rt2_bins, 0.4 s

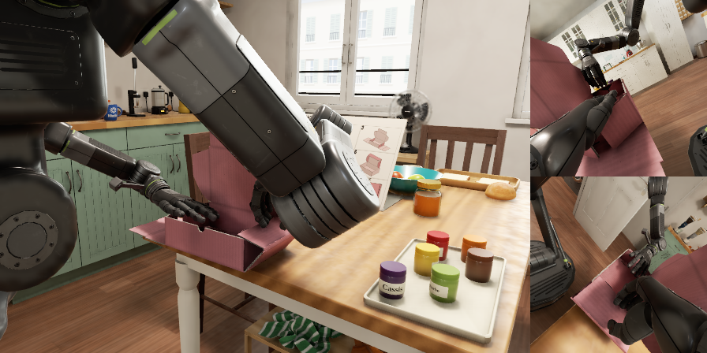R 426 -120 85, 6 0 -100, -22 98 -1, 28, tips 15 25 124, 21 67 125, 4 69 125, -12 70 122, -27 72 109. L 389 124 1, -15 -47 -87, -9 88 -46, 27, tips 51 -105 74, 27 -140 101, 4 -154 101, -17 -145 98, -40 -123 85. Base. Camera -186 -553 353, 78 58 -22, 60 -80 1

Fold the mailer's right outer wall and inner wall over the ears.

0 128 128 122 128 128 128 174 128 128 128 129 129 128 128 128 128 128 128 128 128 128 128 128 128 128 128 128 128 186 127 127 128 128 128 128 128 128 128 128 128 128 128 128 129 128 128 128
